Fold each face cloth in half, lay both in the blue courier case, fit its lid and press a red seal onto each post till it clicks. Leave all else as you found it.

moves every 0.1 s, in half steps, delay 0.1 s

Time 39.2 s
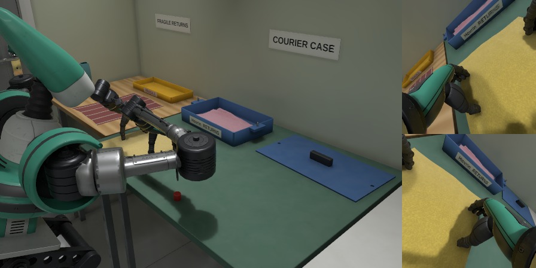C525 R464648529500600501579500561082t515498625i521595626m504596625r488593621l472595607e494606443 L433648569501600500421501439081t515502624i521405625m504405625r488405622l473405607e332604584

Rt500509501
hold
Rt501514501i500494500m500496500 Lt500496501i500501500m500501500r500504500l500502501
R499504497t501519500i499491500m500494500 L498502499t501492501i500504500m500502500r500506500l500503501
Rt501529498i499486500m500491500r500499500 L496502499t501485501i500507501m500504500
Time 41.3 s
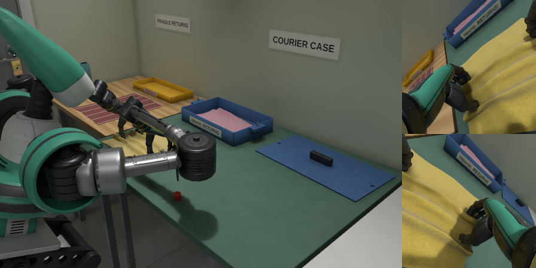C525 R462648527500600501579499561046t515520624i521578625m504583625r488580622l473581610e494607443 L431648567501600500421501439058t515490624i521417625m504417626r488418622l472416610e331604583

R497502497t502523493i500484497m500487498r500492500l500493500 L495504496t503466493i500517498m500510498
R495500496t501506498i500492499m500493500r500493500l500494500 Lt504460487i500520496m500513497r500502500l500502500
R495500496t499492503i500499500m500499501r500498500l500498500 L497502497t502475492i500516497m500512499r500505500l500505500
Rt499480505i500505501m500504501r500502500l500502500 L495500496t500495499i500509498r500508500l500508500
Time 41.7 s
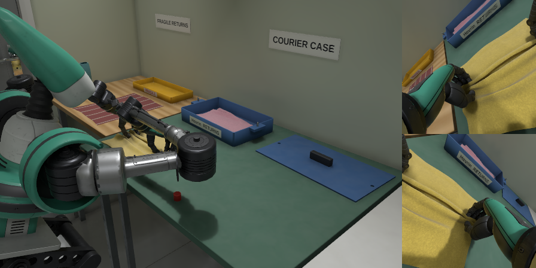C525 R461648527500600501579500561012t517543619i521568624m504570624r488572622l473575610e494607443 L431648567501600500421501439010t518455617i521433623m504426623r488423622l472422609e330604583

R497502497t499477505i500507501m500504501r500503500l500503500 L495500496t499507504i500504500r500509500l500509500
R495502496i500505501m500502501r500501500l500500499 L495502496t498509504i500503500m500502500r500505500l500505500
Rt499490502i500504501r500499500 L495502496t498514505i500499501m500499501r500499500l500499500
R497502497t499498501i500502501m500501501r500498500 Lt498518505i500496501m500497501r500496500l500496500
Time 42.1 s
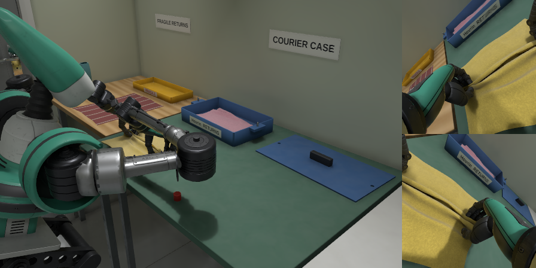C525 R461648526500600501579500561034t516523623i521572625m504574625r488575622l473577609e494607443 L430648566501600500421501439010t517458619i521434624m504432624r488432622l472430610e330604583

R497502497t500506500i500498500m500499500r500494500l500495500 L495502496t499516503i500495501m500497501r500496500l500496500
R497502497t501514497i500494499m500497499 Lt500510502i500497501m500499501r500499500l500499500
R497504497t502523493i500488497m500493498 L497502497t500507501r500501500
R497502497t503529490i500484496m500490498r500497500l500498500 L497502497t500502501i500498501m500499501r500504500l500504500
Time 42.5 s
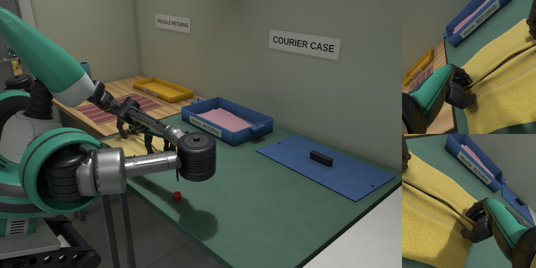C525 R460648526500600501579500561027t516530623i521570625m504574625r488570622l473572609e494607443 L429648566501600500421501439029t515474624i521430625m504429625r488428622l472427610e329604583

R497502497t502520492r500497500l500497500 L495504496t500493499i500502500m500501500r500505500l500505500
R495500496t501514495i499488497m500492499r500496500l500496500 L495504496t501482496i500508498m500504499
Rt500510496i499489497r500496500l500496500 L495504496t503472490i499515496m500509497
R497500497i499488497l500497500 L495504496t504469486i499519494m501511496r500502500l500502500
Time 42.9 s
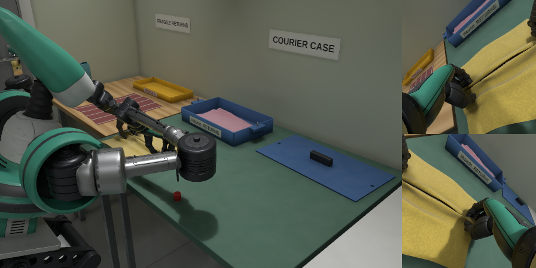C525 R460648525500600501579500561008t517544619i521566624m504567624r488567622l472569609e494607443 L429648566501600501421501439024t515469623i521431625m504428625r488433622l472431610e329605583

R497502497t500508497r500497500l500497500 L495502496t503479490m501510497r500503500l500503500
R495502496t500510496i500488497m500495499 L495502496t502482491i500516495r500503500
R495502496r500498500l500498500 L495502496t502483492r500503500l500503500
Rt500509497i500488497r500498500 L495502496t502485493i500515496m500507499r500503500
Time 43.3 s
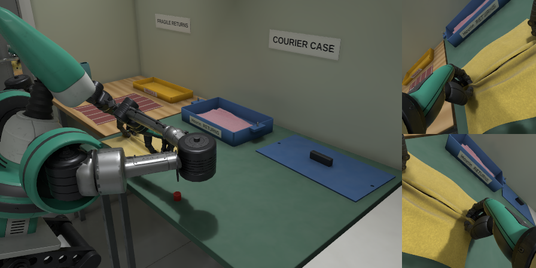C525 R459648525500600501579499561007t517544620i520565624m504565624r488563622l472565609e494607443 L428648565501600500421501439005t517455619i521435624m505435624r488436622l472434610e328605582

R497502497t500507498i500489498l500499500 Lt501488495i499514496l501502500
Rt500506498i500490498r500498500l500499500e500492500 Lt501491497i499513497m500506499r500502500l501502500
Rt500505499l500498500 Lt500494498i499511498r500502500l500502500
Rt499503500i500492498m500497500r500498500 Lt500497499i500509498m500504499r500502500l500502500
